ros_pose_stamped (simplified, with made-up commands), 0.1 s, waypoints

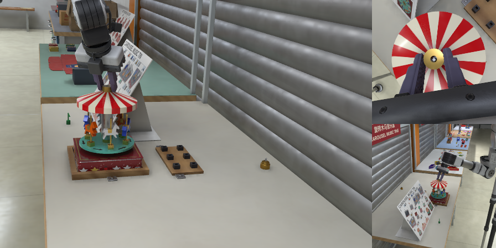R 642 -62 221, 25 44 -86, 87 -49 0, 27. Base. Camera 488 -1216 509, 30 90 -31, 95 -29 7
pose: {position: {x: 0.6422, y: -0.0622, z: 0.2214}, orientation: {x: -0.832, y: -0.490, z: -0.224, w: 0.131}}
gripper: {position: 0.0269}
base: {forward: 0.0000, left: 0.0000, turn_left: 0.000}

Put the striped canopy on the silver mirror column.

pose: {position: {x: 0.6408, y: -0.0633, z: 0.2204}, orientation: {x: -0.833, y: -0.491, z: -0.222, w: 0.128}}
gripper: {position: 0.0000}
base: {forward: 0.0006, left: 0.0004, turn_left: 0.000}
